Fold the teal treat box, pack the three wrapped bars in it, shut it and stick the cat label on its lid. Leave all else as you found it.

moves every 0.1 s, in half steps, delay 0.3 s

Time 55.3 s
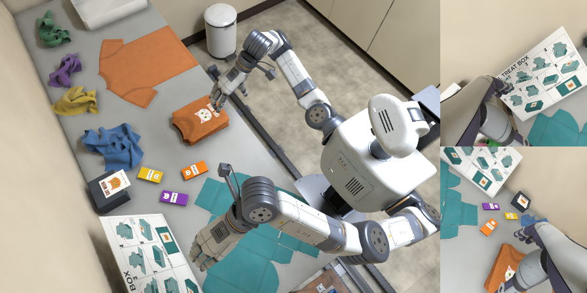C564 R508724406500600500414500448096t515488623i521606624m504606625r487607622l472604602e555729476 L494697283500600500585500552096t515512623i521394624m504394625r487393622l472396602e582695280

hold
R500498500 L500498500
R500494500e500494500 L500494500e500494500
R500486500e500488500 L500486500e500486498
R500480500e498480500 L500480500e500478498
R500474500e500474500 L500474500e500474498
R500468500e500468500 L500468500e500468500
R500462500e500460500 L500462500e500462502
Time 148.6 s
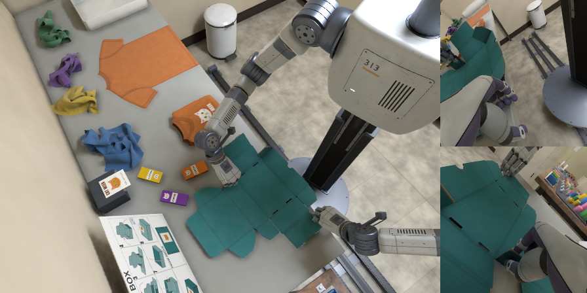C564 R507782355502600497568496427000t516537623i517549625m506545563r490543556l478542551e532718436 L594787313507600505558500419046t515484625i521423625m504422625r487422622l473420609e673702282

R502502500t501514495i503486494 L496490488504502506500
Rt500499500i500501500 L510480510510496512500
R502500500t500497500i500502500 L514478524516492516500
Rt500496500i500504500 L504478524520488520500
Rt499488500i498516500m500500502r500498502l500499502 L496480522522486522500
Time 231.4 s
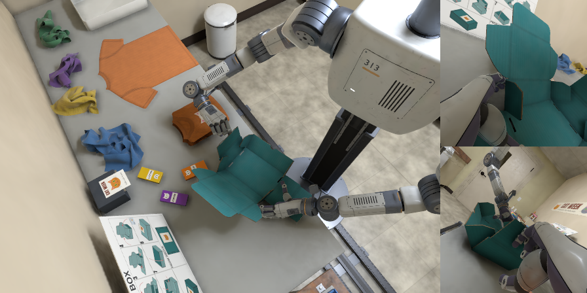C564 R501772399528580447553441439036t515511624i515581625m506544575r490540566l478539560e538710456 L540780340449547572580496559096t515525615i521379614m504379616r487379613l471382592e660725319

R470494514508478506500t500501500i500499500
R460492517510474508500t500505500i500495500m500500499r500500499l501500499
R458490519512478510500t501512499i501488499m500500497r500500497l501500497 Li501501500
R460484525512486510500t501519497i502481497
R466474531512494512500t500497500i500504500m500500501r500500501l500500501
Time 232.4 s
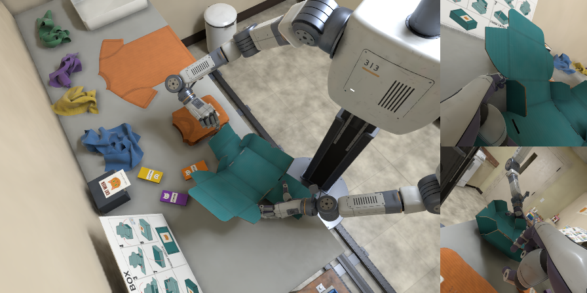C564 R488764407523592467571461442025t515520624i515575625m506544574r490540566l479539559e528700463 L540780340449547572580496559096t515527614i521380615m504379616r487378612l471382591e660725319

R567488425524502510500
R571500425520502508500
R571508429516500508500t500499500
R573520431512500508500
R571528433508500508500
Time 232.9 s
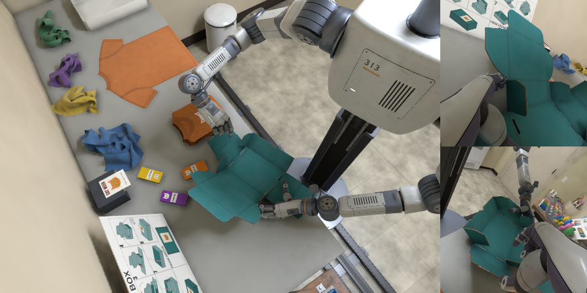C564 R502756392509599489574486434039t515510624i515584625m506544574r490540566l479539559e532698467 L540780340449547572580496559096t515527614i521379615m504379616r487378612l471382591e660725319

R571532435506500506500
R567530439506500506500
R543518461
R514506486500500502500
hold
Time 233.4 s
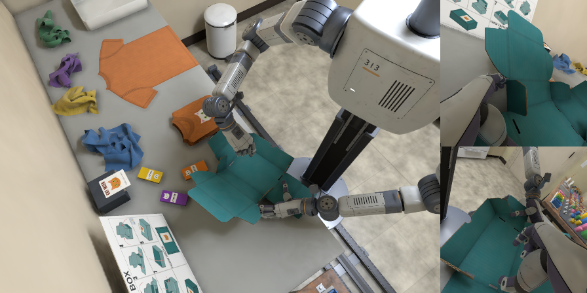C564 R521762374502600499575498433040t515509624i515585625m506544574r490540566l479539559e535706459 L540780340449547572580496559096t515527614i521379615m504379616r487378612l471382591e660725319

Li500501500
hold
hold
R502536502e516512494
R504570506e522520486 Li500499499
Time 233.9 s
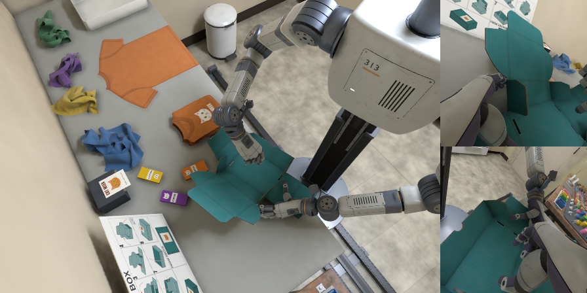C564 R525764371500600500575500433040t515509624i515585625m506544574r490540566l479539559e535707458 L540780340449547572580496559096t515527614i521380615m504379616r487378612l471382591e660725319

R504580506e518518484
R502570504500498500500e512514484
R502552502
R500534500
R500526502 Li500500501
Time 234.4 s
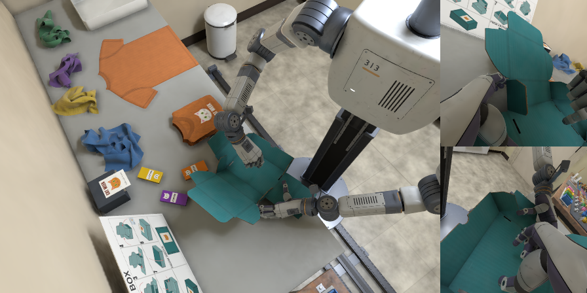C564 R526777372500600500575500434040t515509624i515585625m506544574r490540566l479539559e539711455 L540780340449547572580496559096t515527614i521379614m504379616r487378612l471382591e660725319

R500526500
R500530500
R500532500 Li501500500
R502526502
Rt499503500 Li503497499
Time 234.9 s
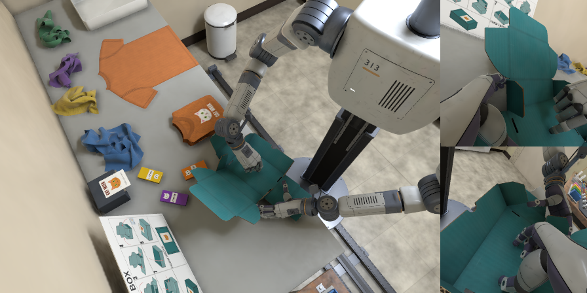C564 R526787372500600500575500434040t515508624i515584625m506544574r490540566l479539559e540713453 L541780340449547572580496559096t515527614i520380615m504379616r487378612l471382591e660725319

Li504497498
hold
Rt498505501i500503501 Li504497498
L500500500498502502500t500505497i504489492m500493495r500493494l499495494
Rt498505501 L514508512498512502500t500509493i505485488m500491492r500492493l498494493
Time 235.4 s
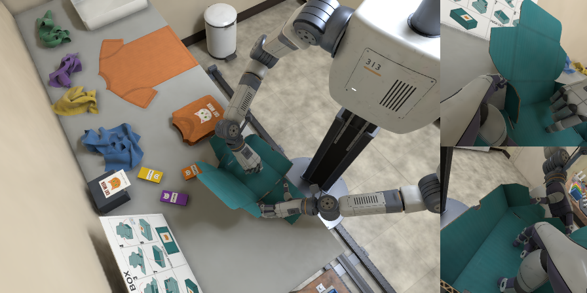C564 R526787371500600499575499434042t516507624i515583625m506544574r490540566l479539559e540713452 L541781340449547573580495559096t515527614i520381616m504379616r487378612l471382591e660725319

Rt498506501 L526516524498518506500t500507494i505485487r500493494l498494493
Rt498506500i500504501 L526522528490512512500i504490490
L520522530482500518500t500501498i502496496
Rt499504500i500498500 L510518530482486520500i500501500
Rt500509499i501492499m500500497r500501498l500500498 L504516528488476516500i499504504
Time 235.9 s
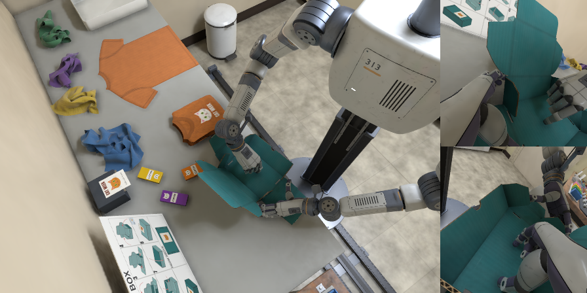C564 R525787371500600500575500434041t516508625i515583625m506544574r490540566l479539559e540713452 L545783344454546576585499553096t515535608i524365602m504370608r487370605l469375584e661727326

Rt500515499i501485498r500500497l501500497 L496514526494470510500i499506506
Rt500515499i501487499m500500497r500500497 L490508522500470504500i498507507e487490590
Rt500512500i501492500m500500497r500500497l501501497 L490500516506480494500i498508507e504496532
Rt500508500i501498500m500500497r500500497 L492494510510492488500t501499501r500504504l502504505e518502480
Rt500503500i501503501m500500497r500500497l500500498 L490490504510496486500t502495504i499507505m500501501r500505505l502505506e521504450
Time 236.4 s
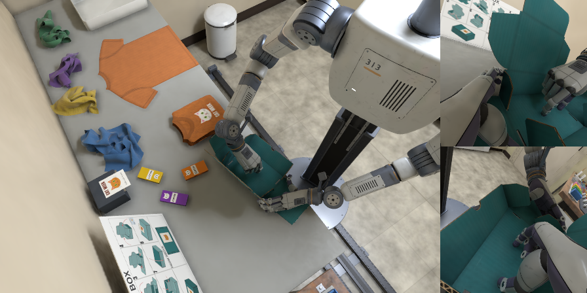C564 R526787371500600499575500434039t516508624i515581625m506544571r490540564l479539557e540713452 L545786349435546560573517566096t515536606i523363601m504370608r487370605l469375583e660726355

Rt500501500i500505501m500500497r500501498l500501498 L490488504510498486500t503491507i500508506m500503502e521504428
Rt499500500i499506501m500500499l500501500 L488486506508498486500t503489508i500509506e513504404
Rt499499500m500500501r500501501l500500501 L490488506508498486500t503490507m500503501e502500382
Ri499507501m500500503r500500502l500499502 L490486506508500486500t502492505i501508505m500502501e486492364
Rm500500503r500500503l500499502 L498492504506500484500t501493505i501507505m500503502r500502501l500501501e472484364
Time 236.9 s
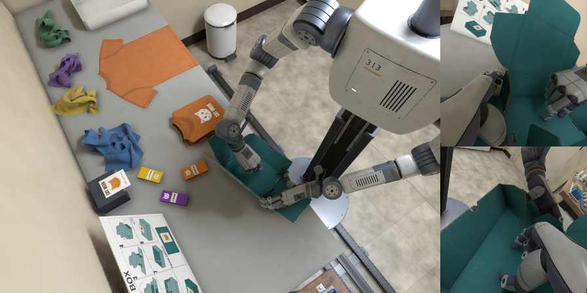C564 R526787371500600500575500434031t516513624i516575624m506544567r490541560l479540554e540713452 L544784350435548559569504572096t513532609i520370606m504372609r487374610l471379589e665727341

Rt500498501i500508501m500500503l500499502 L500494502506500482500t501495503
Rt499498501r500500502l501500502 L502498502506500482500r500502502l501502502
Rm500500502 Lt500502499m500501501r500502502l501502502
Rr500500501l500500501 Lt500505498i501502502m500500501
Rl500500501 L500502502500502498500t500507497i500501501m500499501r500502501
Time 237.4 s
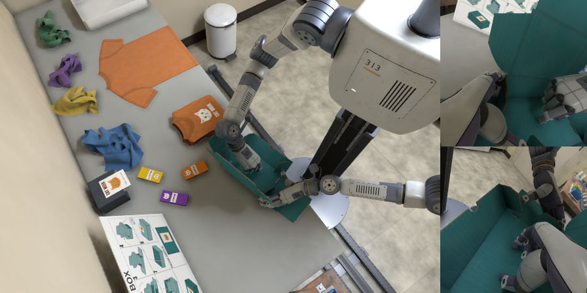C564 R526787371500600500575500434031t516513624i516575624m506544571r490541563l478539556e540713452 L543781350441553561567490573096t515521617i520376611m504376611r487376611l471380590e659723312

Rm500500501r500499501 Lt500506497l500501501
Rt499497500 Lt500505497i500501501
Lt500504497
hold
hold
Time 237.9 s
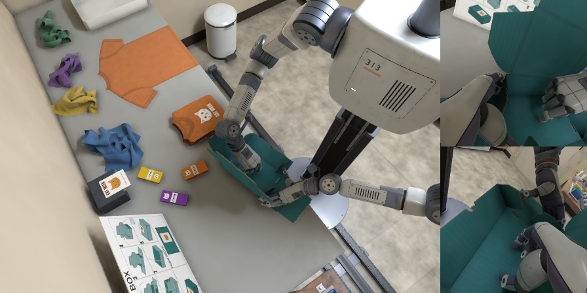C564 R526787371500600500575500434031t516513624i516575624m506544573r490540564l479539558e540713452 L544781351443554562567488573096t515527614i521375611m504375612r487379613l472383592e659723310

Rt499497501 Lt501501499i500502501
Lm500499500
L502506498500508504500t500501499i500501501m500499499r500499500l500499499
L510510496498520512500t500503498i500499499m500497498r500495496l499496496
L510510496494522522500t500505496i500498498m500496496r500493494l498493493
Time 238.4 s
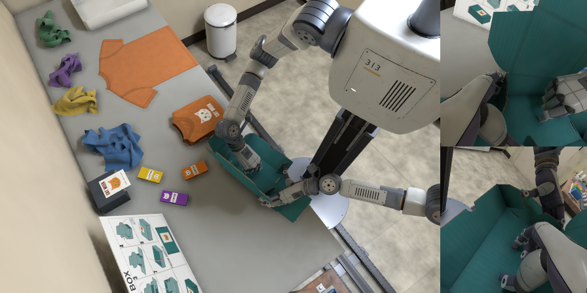C564 R525787371500600500575500434031t516513624i516575624m506544573r490540565l479539558e540713452 L544781351443554562567488573096t515531611i521373610m504375613r487379613l472383592e659723310

L508514498490518524500t500505496i500498498m500496497r500493494l498494493
L508522502488510522500t500503497r500495495l499496495
L506526506484498522500e501512676
L504526510484488522500
L502518506488488514500i500503502
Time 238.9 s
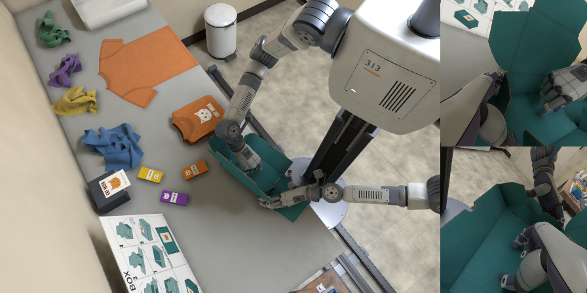C564 R526787371500600500575500434031t516513624i516575624m506544573r490540565l479539558e540713452 L546783350445549567578503562096t515536607i520369606m504370609r487371606l470377586e665727331

Li500504502
hold
Li500505503
L498502500
Li500504503
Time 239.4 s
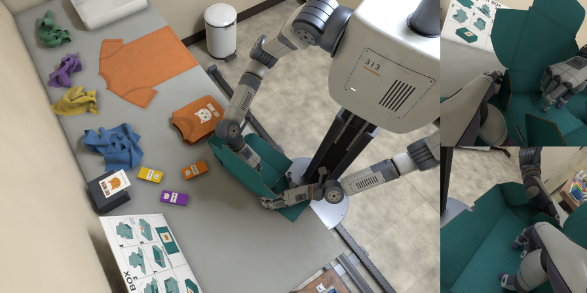C564 R525787371500600500575500434031t516514624i516576624m506544573r490540565l479539558e540713452 L547787351435548560574518565096t515536606i521368605m504370609r487369604l470376585e662726353

hold
L494502506498498502500i500505504
L492504510498494504500
L488504514500488504500i500505504e483494542
L486502514502484502500i500505504e485494538
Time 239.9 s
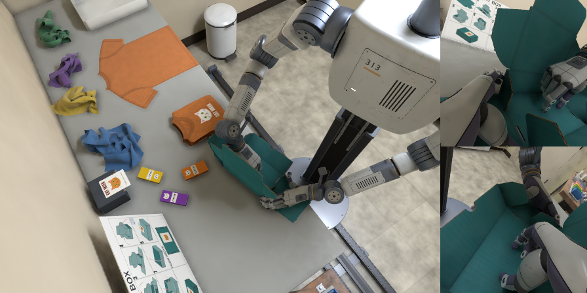C564 R526787371500600500575500434031t516514624i516575624m506544573r490540565l479539558e540713452 L547787351435548559574519565096t515536606i521369606m504370609r487369604l470376585e662726354

L488498510506488496500i501506504
L488492508510494492500i501506504
L486492506510496490500i500506504
L488490506510498488500t507500501
L488488506510498488500t510500501
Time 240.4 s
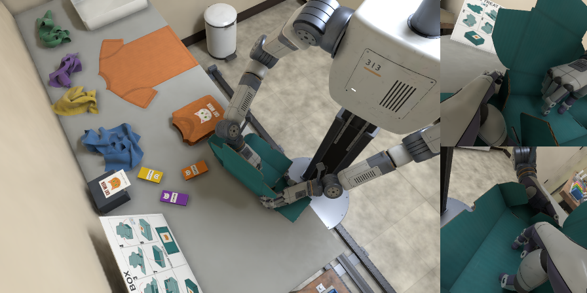C564 R526787371500600500575500434031t516513624i516575624m506544573r490540565l479539558e540713452 L545787352430546554567518572096t511536606i521369606m504370609r487369604l470376585e661725359

L488486506510496488500t512500500
L484484508510496486500t514501500
L484484508510498484500t515500501
L484480506512496484500t516500501
L490484504510496482500t514499501i502502502e484494380
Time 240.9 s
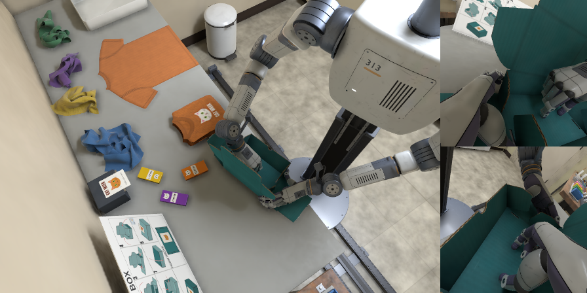C564 R526787371500600500575500434032t516513624i516575624m506544573r490540565l479539558e540713452 L545785353434549557567506574096t507536605i521371608m504370609r487369604l470376585e665727347

L492490504506498486500t514499501i502501501e483494414
L492496504e489498464
Lt512498501i502500500e494500494
hold
R502526504 Lt511498502i501500500
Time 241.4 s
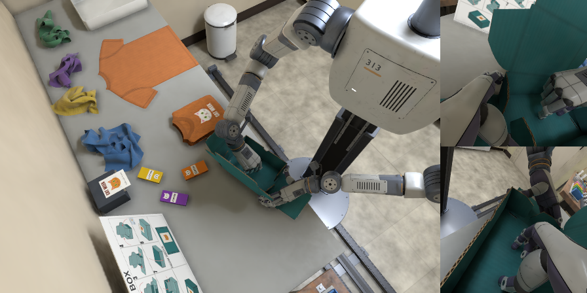C564 R526787371500600500575500434035t515509624i516574624m506544573r490540565l479539558e540713452 L545783353440553559567494574096t515537605i521372609m504370609r487369604l470376585e664726325

R502530504 Lt511498502
R502534504
R500536506 L490494510504494498500t510497501
R500536506 L490494514i500501500
L488492514506494496500i500501500
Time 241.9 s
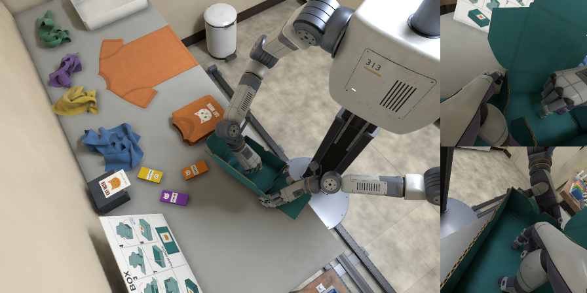C564 R526788371499600500575500434036t515508624i516574624m506544573r490540565l479539558e540713452 L545783353440553559567494574096t516537606i521371608m504370609r487369604l470376585e664726325

L488490510506494492500
L488488510506494492500i500501501
L488488510506496492500
L488488510506496490500t514499500
L486488508506494490500i500503502
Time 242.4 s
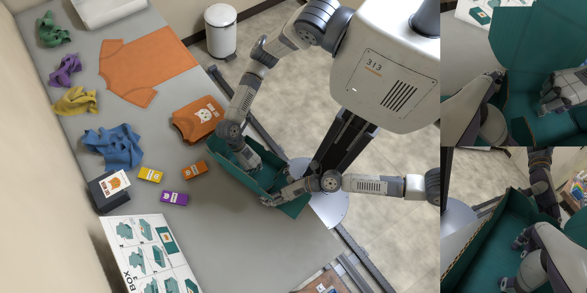C564 R526788371499600500575501434036t515507624i516573624m506544573r490540565l479539558e540713452 L545782354441554560566490574096t512536606i522370606m504370609r487369604l470376585e663726322

Lt513500500
Lt513500499
Lt513501499
Li499503502
Lt509497503i500502501m500506504r500505505l501504504
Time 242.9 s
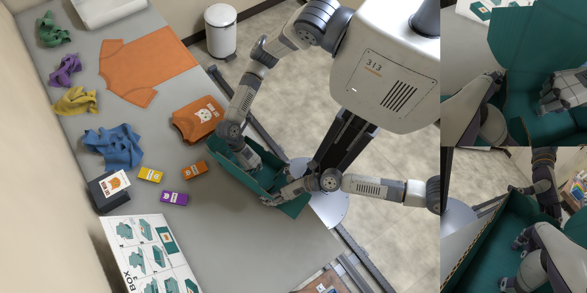C564 R526788371499600500575501434036t515507624i516573624m506544573r490540565l479539558e540713452 L546781354443555561566486574096t512536606i521370606m504370609r487369604l470376585e662725317

L488494508t504496505i500501501
Lt504496505m500505504
L488494506502494500500t504496505m501500500r500502502
L490496504t505496504m501500499
Lt506497502i500502502m501502501r500503502l500499499
L488498502500494502500t506493504i500505503m500505502
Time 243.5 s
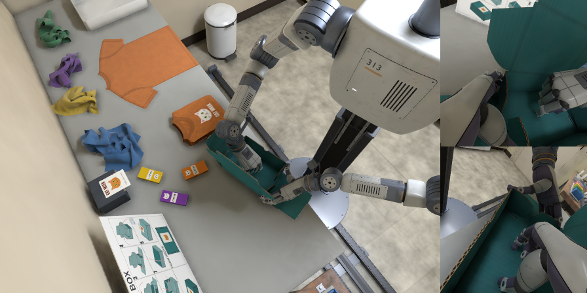C564 R526788371499600500575501434036t515507624i516573624m506544573r490540565l479539558e540713452 L546781354443555561565485575096t509535608i521369606m503372611r487374609l471382591e662725318

Lt506488508i500508505m500506503
Lt505486509i500508504m500506502
L488496504t505486509i500507504m501505502l500499499
L488498504500494502500t505489507m501504502r500501501
L486498504t505496503i500501501m501502502
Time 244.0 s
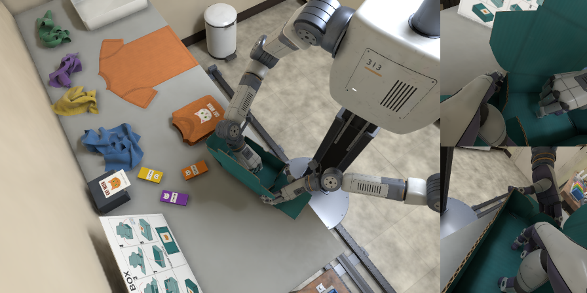C564 R526788371499600500575501434036t515507624i516573624m506544573r490540565l479539558e540713452 L546781353441554560564486575096t510532609i520374609m503376612r488377611l472382592e663725319

Lt504501500i501498499m500500501
L486498504
L488498504500494502500
hold
Lt505497502i500501501m501500500
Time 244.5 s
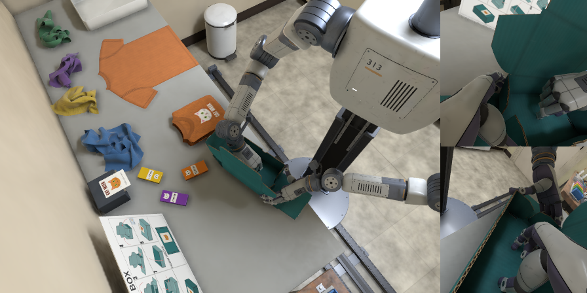C564 R526788371499600500575501434036t515507624i516573624m506544573r490540565l479539558e540713452 L546780353440553560564487576096t510532610i521374610m503376614r488378612l472382591e663725320

hold
hold
Li500502501
L488498504500496498500t503498502i500501501
L488498506500496496500t500500501i500499500m499500500
L486498508500494496500t501500500i500499500m499500500
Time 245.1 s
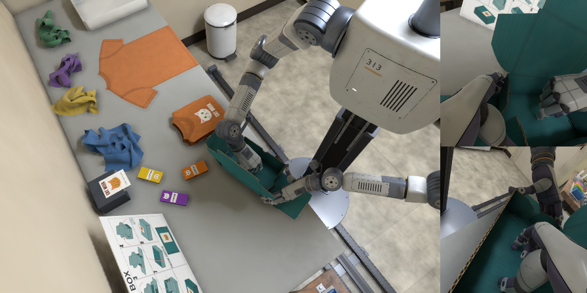C564 R526788371499600500575501434036t515507624i516573624m506544573r490540565l479539558e540713452 L546780353439553559563487576096t509533609i521373609m504376613r488378612l472382591e664725321

L486498508500494494500t502499500i500501500m500501500
L486500508500494494500m501501500
L486500510500494494500
L486500510500494494500t506498503
L486498512500494494500t512499503
